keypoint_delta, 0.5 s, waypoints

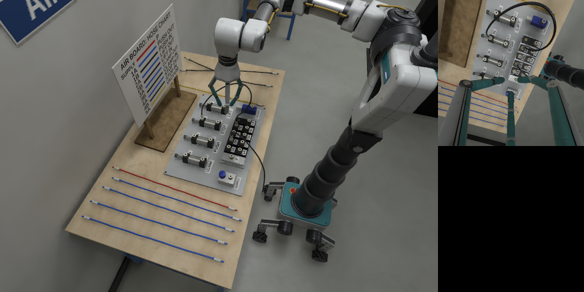R 22 697 655, -1 100 0, 88 1 -47, 34, tips 0 -24 199, 20 12 200, -20 12 199. Base. Camera 1841, 0 83 56, 100 1 0

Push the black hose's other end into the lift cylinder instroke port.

R639533466534501520473500484t500504499i495497499m505497499 B500500500
